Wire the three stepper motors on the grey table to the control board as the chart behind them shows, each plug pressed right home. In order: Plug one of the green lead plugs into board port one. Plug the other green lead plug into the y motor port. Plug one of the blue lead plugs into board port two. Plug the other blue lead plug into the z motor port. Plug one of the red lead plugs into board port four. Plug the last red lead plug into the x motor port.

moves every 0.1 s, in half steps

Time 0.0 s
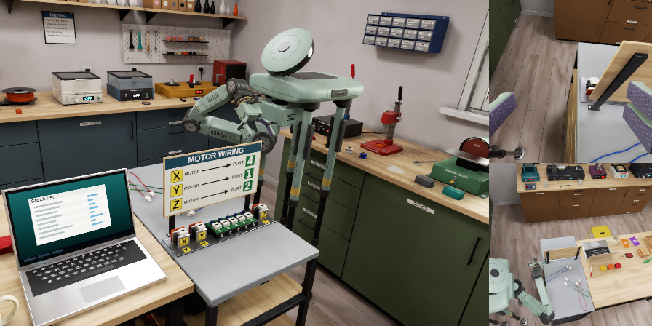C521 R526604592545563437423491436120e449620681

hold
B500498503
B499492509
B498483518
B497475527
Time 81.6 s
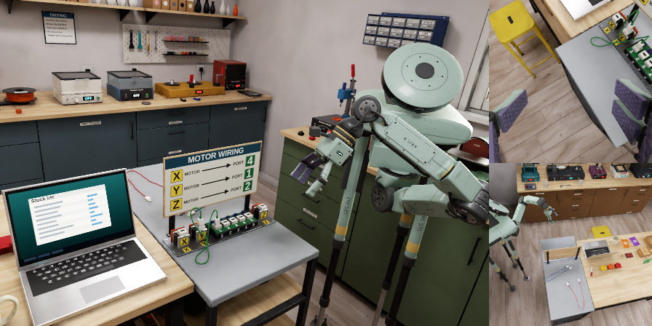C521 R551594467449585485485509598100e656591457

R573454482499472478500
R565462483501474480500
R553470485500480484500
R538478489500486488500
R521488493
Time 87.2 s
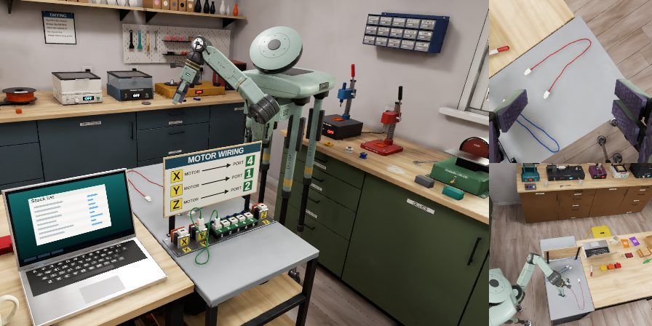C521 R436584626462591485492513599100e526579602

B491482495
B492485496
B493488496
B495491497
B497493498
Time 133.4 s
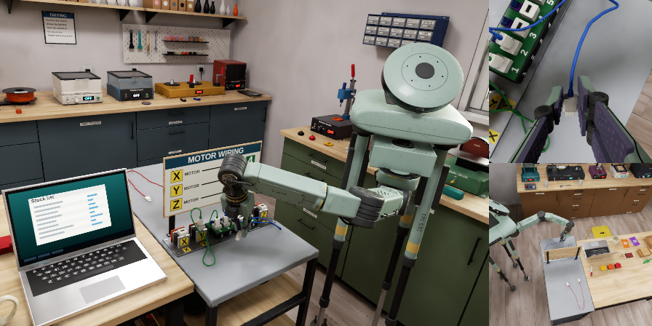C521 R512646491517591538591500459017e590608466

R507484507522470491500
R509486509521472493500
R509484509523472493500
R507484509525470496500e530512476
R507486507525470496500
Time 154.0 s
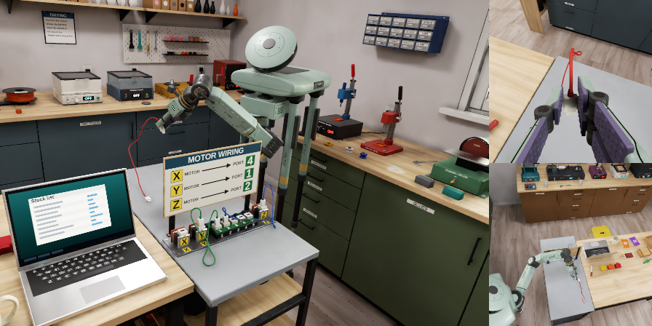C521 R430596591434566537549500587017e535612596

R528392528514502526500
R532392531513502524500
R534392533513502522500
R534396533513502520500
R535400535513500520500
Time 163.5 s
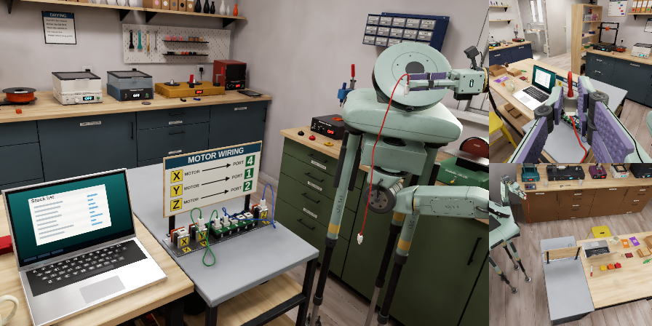C521 R617527494404517523523500597017e701604482

hold
hold
hold
hold
hold
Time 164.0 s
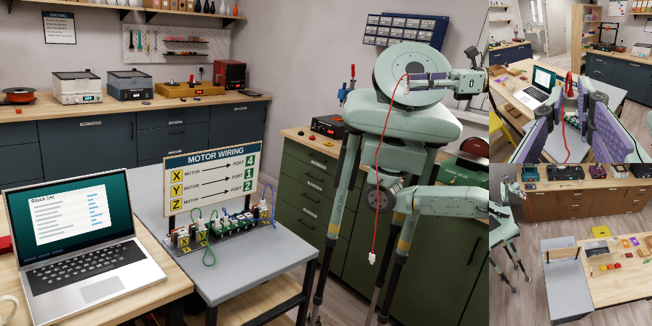C521 R617527494404517523523500597017e701604482

hold
hold
hold
hold
hold
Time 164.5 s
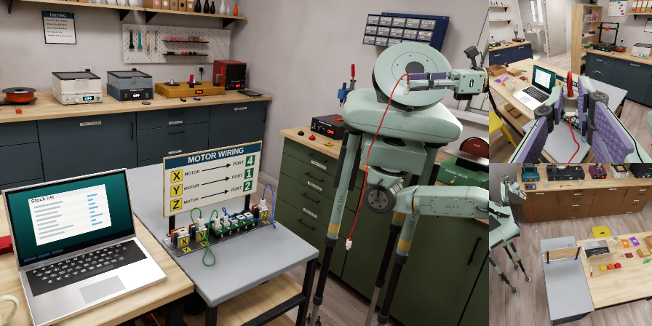C521 R617527494404517523523500597017e701604482

hold
hold
hold
hold
hold
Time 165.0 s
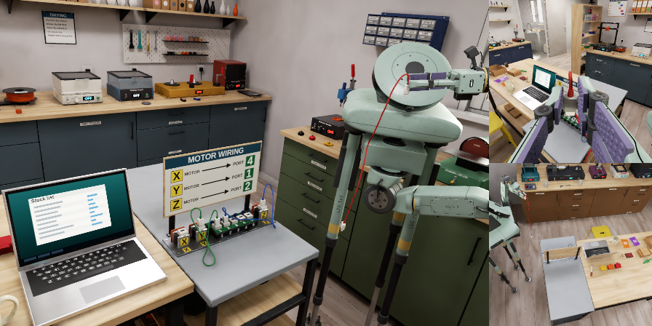C521 R617527494404517523523500597017e701604482

hold
hold
hold
hold
hold
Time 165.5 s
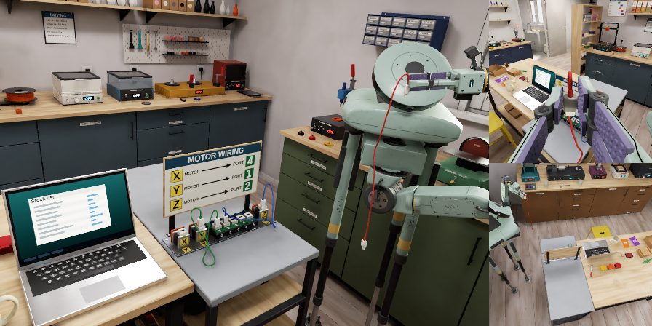C521 R617527494404517523523500597017e701604482

hold
hold
hold
hold
hold
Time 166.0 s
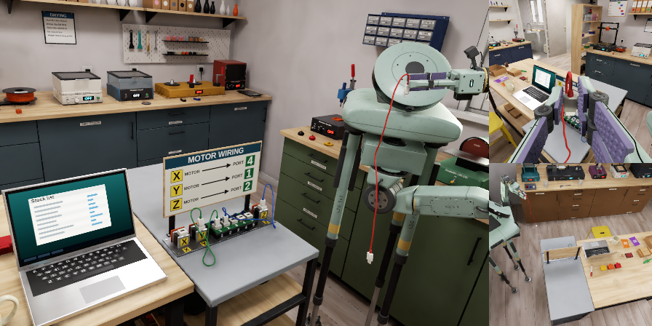C521 R617527494404517523523500597017e701604482

hold
hold
hold
hold
hold
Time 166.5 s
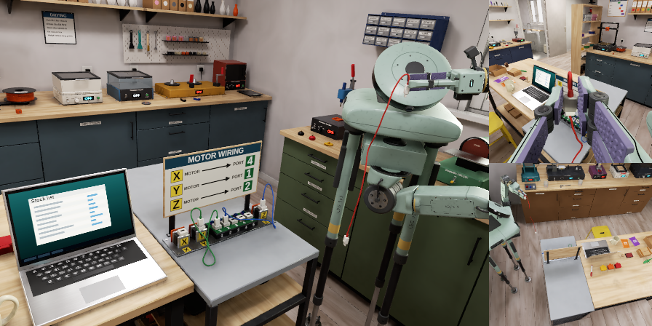C521 R617527494404517523523500597017e701604482

hold
hold
hold
hold
hold
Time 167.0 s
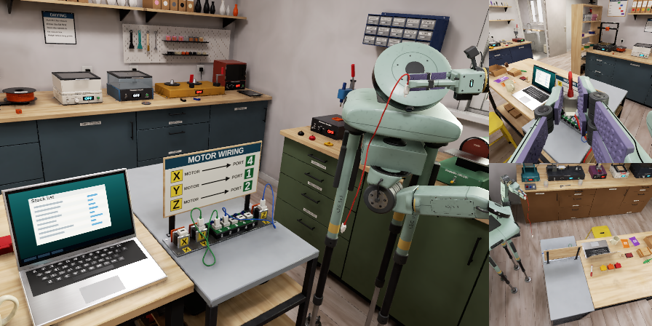C521 R617527494404517523523500597017e701604482

hold
hold
hold
hold
hold
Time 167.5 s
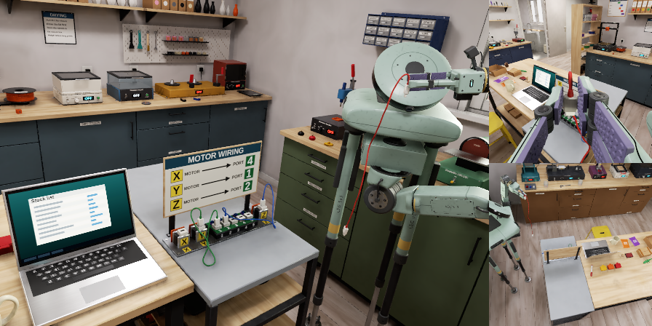C521 R617527494404517523523500597017e701604482

hold
hold
hold
hold
hold
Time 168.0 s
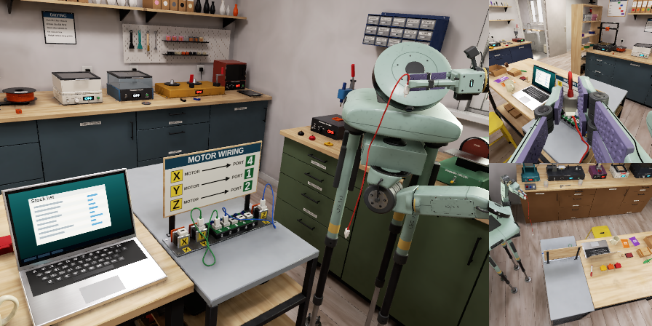C521 R617527494404517523523500597017e701604482

hold
hold
hold
hold
hold
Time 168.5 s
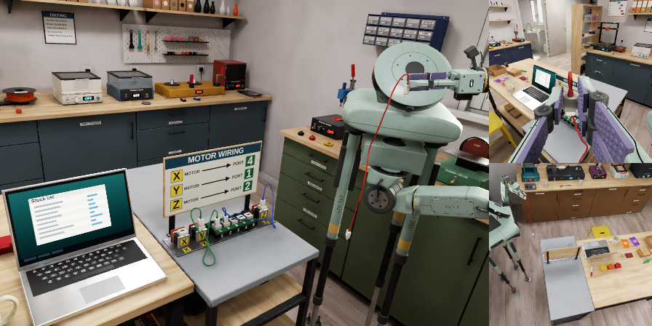C521 R617527494404517523523500597017e701604482

hold
hold
hold
hold
hold
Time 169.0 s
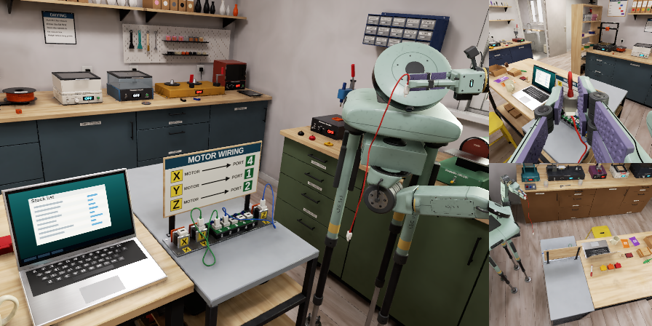C521 R617527494404517523523500597017e701604482

hold
hold
hold
hold
hold
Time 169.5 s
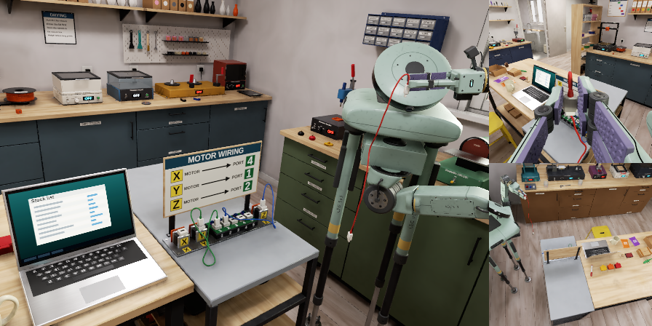C521 R617527494404517523523500597017e701604482

hold
hold
hold
hold
hold
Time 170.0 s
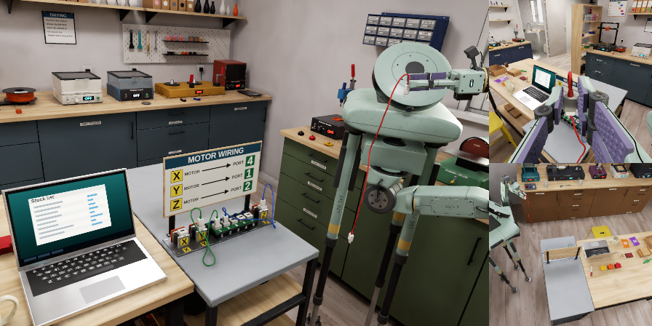C521 R617527494404517523523500597017e701604482

hold
hold
hold
hold
hold
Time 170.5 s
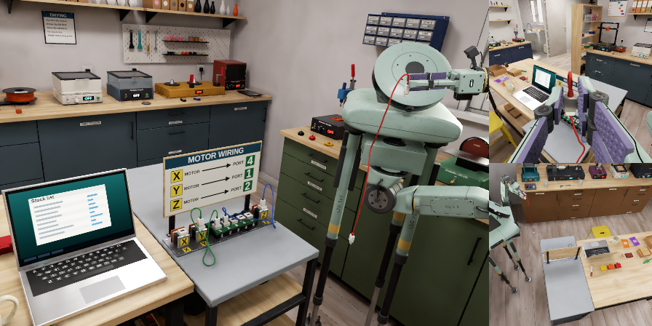C521 R617527494404517523523500597017e701604482

hold
hold
hold
hold
hold
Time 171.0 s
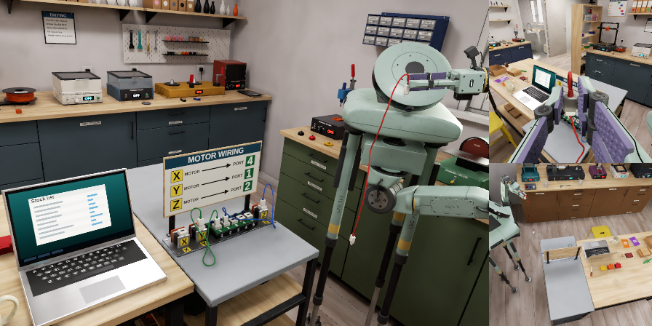C521 R617527494404517523523500597017e701604482

hold
hold
hold
hold
hold
